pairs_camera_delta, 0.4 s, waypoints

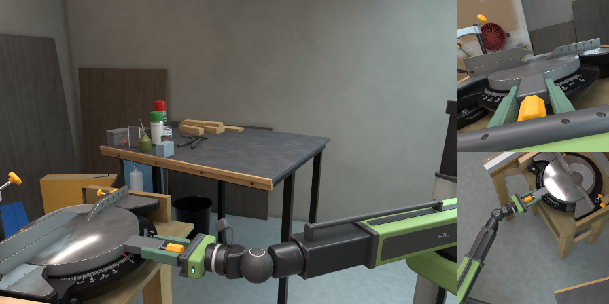R -183 228 794, -96 -8 28, 29 -25 92, 46. Camera 1300, 1 -97 -26

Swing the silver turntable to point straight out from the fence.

position x=-1 y=+0 z=+0 rotation rx=+0.0 ry=+0.5 rz=+0.1 grip=+15
